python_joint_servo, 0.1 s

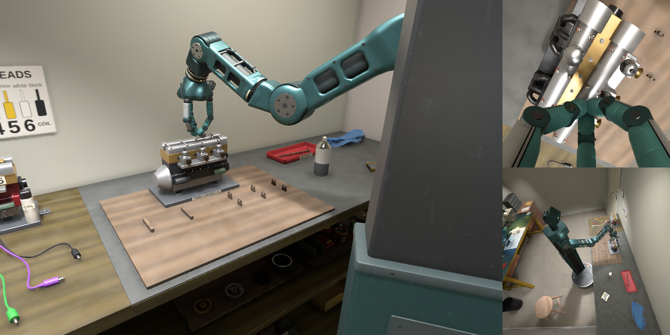R joints -76 48 74 -15 -84 -160, 248 563 206, 0 2 -100, -61 -79 -2, 0, tips 0 -7 153, 7 4 152, -7 4 152. Torso joints 779. Base. Camera -552 167 443, 89 25 -37, 28 -96 2
arm.servo_j([-1.329, 0.840, 1.299, -0.260, -1.462, -2.790])
arm.gripper.move(0.000)
arm.move_thumb(0.000, -0.007, 0.153)
arm.move_index(0.007, 0.004, 0.152)
arm.move_middle(-0.007, 0.004, 0.152)
torso.move(0.779)
base.move(0.000, 0.000, 0.000)

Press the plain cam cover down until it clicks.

arm.servo_j([-1.329, 0.841, 1.298, -0.260, -1.463, -2.790])
arm.move_thumb(0.000, -0.003, 0.151)
arm.move_index(0.003, 0.002, 0.150)
arm.move_middle(-0.003, 0.002, 0.150)
